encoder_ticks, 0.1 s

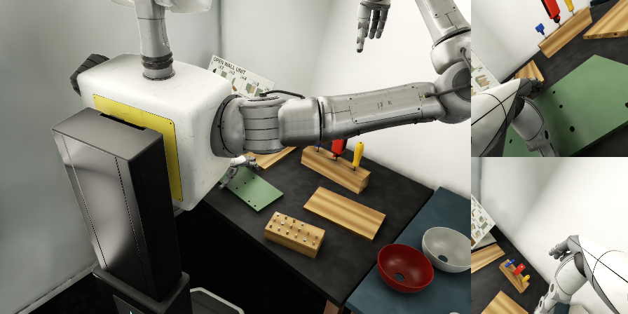R joints 73 79 -25 105 -97 101 -140, 541 -311 1376, 0 0 -100, 100 0 0, 104, tips 9 -10 133, 25 112 135, 7 113 135, -11 113 131. L joints 30 33 -83 105 -6 -64 79, 480 35 758, 3 0 -100, -95 32 -3, 104, tips 6 38 116, 25 -139 116, 7 -139 116, -11 -139 112. Torso joints 822. Base. Camera -492 -500 1736, 69 39 -61, 50 -87 0
2882,2950,1760,3241,945,3197,453,104,9,-10,133,25,112,135,7,113,135,-11,113,131,2388,2418,1105,3246,1981,1318,2945,104,6,38,116,25,-139,116,7,-139,116,-11,-139,112,822,0,0,2048

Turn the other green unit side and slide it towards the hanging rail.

2883,2950,1759,3240,945,3198,452,104,9,-10,133,25,112,135,7,113,135,-11,113,131,2390,2418,1101,3242,1979,1321,2950,104,6,38,116,25,-139,116,7,-139,116,-11,-139,113,822,0,0,2048
